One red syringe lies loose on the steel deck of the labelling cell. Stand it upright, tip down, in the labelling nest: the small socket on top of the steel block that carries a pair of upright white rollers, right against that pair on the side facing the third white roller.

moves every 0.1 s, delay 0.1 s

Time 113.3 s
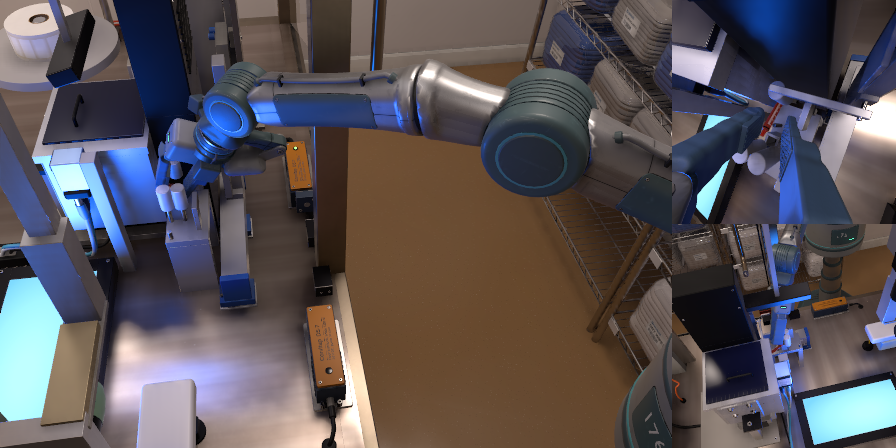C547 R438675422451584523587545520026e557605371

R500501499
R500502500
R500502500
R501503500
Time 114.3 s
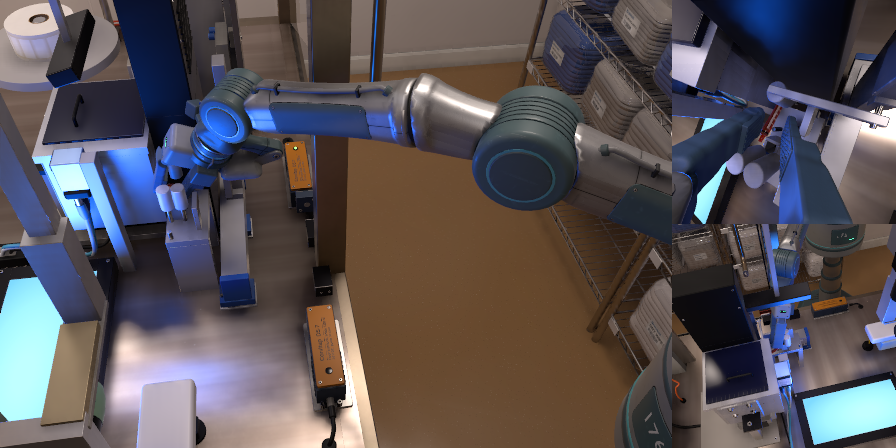C547 R436677422451584523587545520026e556610372

R504499498
hold
R503498498
hold
hold
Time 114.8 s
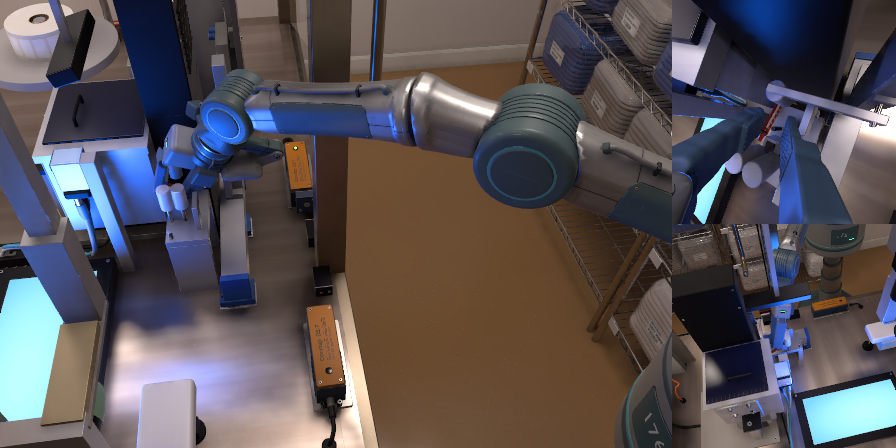C547 R437677422451584523587545520026e556609371

hold
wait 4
R502498499
R501497499
R501498499
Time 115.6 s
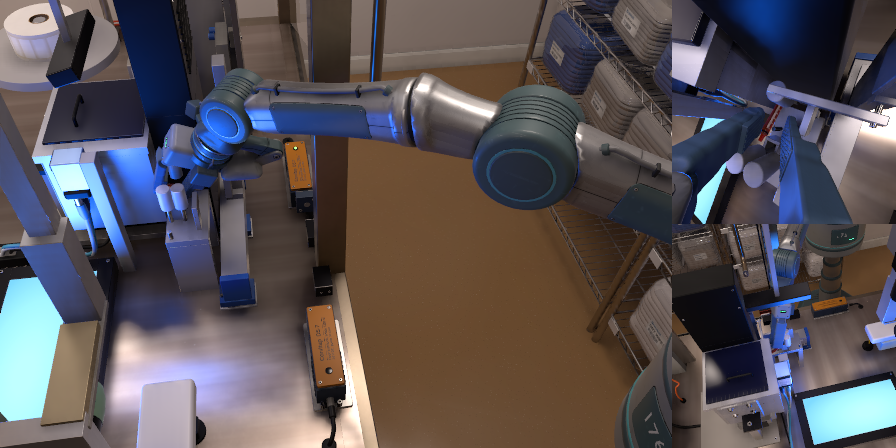C547 R436677422451584523587545520026e556610372

hold
R502500499
R502500499
R501501499
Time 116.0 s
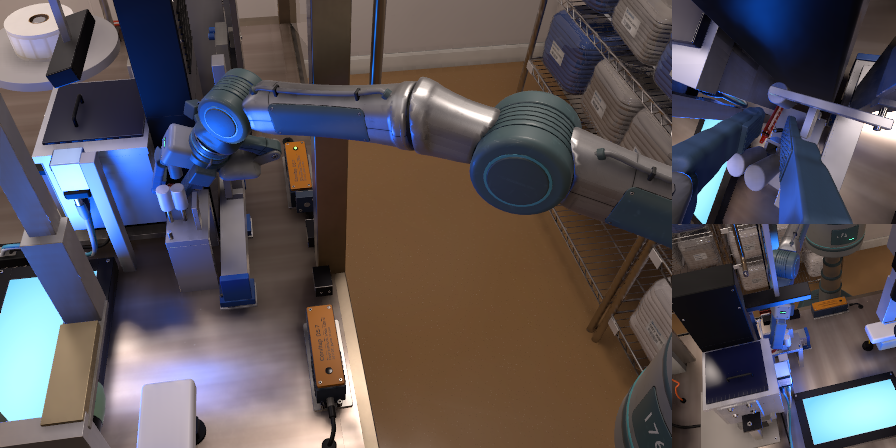C547 R436678422451584523587545520026e556612372

R501500499
R502502499
R502500499
hold
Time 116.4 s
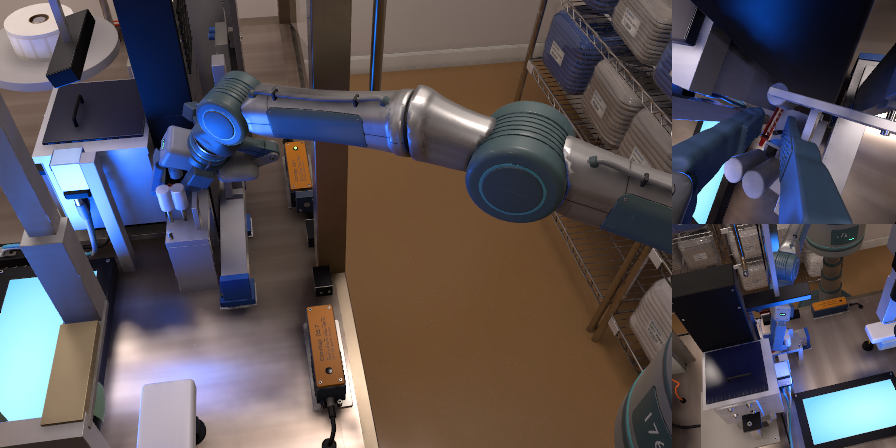C547 R435679423451584523587545520026e555616372

hold
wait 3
R504499497
hold
R504498498
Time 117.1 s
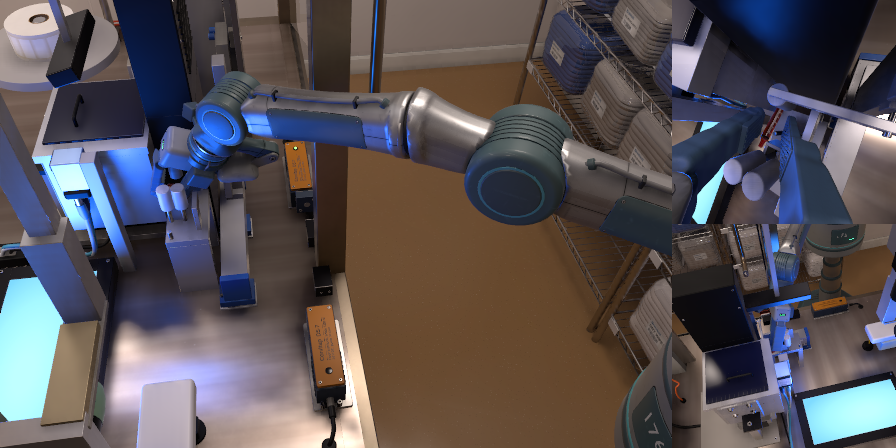C547 R435679423451584522587545520026e555616372

hold
hold
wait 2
R503499498
hold
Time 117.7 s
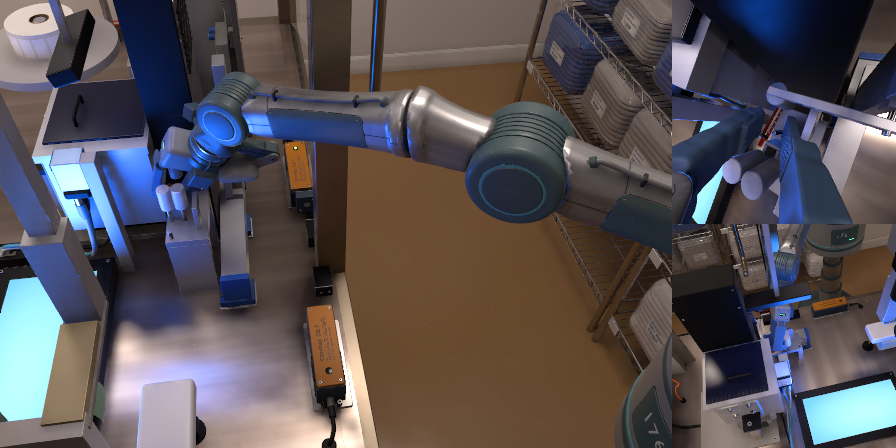C547 R435679423451584523587545520026e555616372

R503500498
R502500499
hold
hold
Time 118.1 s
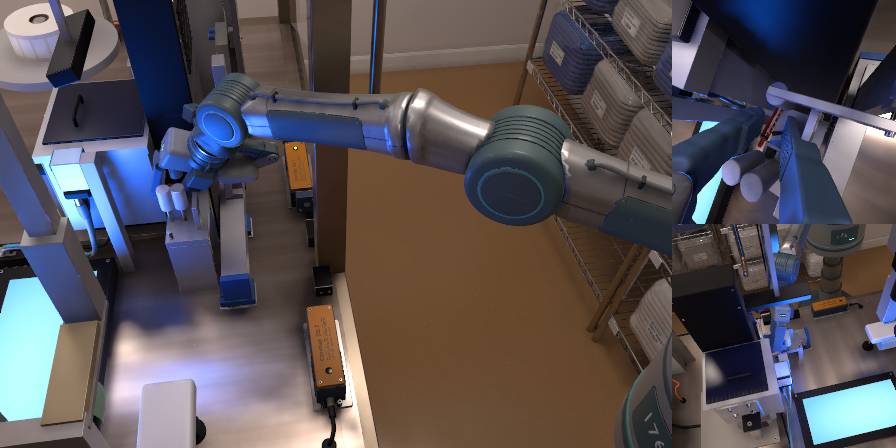C547 R435680423451584522587545520026e555619372

hold
R504498498
hold
hold
